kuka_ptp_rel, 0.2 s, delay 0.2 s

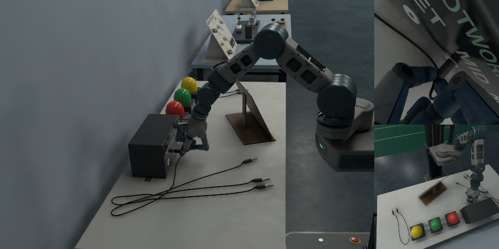R joints -56 73 44 96 -2 16 77, 664 -6 50, 41 -9 -91, -6 -100 7, 1, tips 0 -12 159, -24 0 99, 0 8 153, -21 0 125. Torso joints 589. Base. Camera 484 1364 833, 10 -89 -44, -99 -9 -6

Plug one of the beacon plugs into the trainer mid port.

PTP_REL {A1 0.05, A2 -0.07, A3 0.08, A4 -0.10, A5 0.01, A6 0.04, A7 0.01}
GRIP(16.6)
SET_thumb({thumb_x 0.0, thumb_y -21.1, thumb_z 5.0})
SET_middle({middle_x 0.0, middle_y 25.1, middle_z 13.9})
